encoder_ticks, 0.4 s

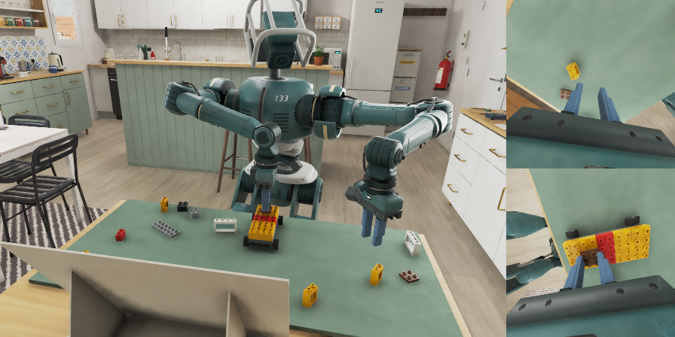R joints 103 -5 -104 87 -76 75 -15, 376 113 92, 0 1 -100, 97 25 1, 25. L joints 112 69 -117 95 -83 84 -23, 452 409 108, -1 1 -100, -73 -68 0, 29. Torso joints 351. Base. Camera 1196 424 546, -86 -37 -36, -40 92 1
3217,1986,862,3035,1181,2902,1872,25,3328,2831,719,3131,1105,3006,1787,29,351,0,0,2048

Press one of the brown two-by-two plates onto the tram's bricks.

3212,1986,857,3036,1177,2898,1881,14,3328,2831,719,3131,1105,3006,1787,29,351,0,0,2048
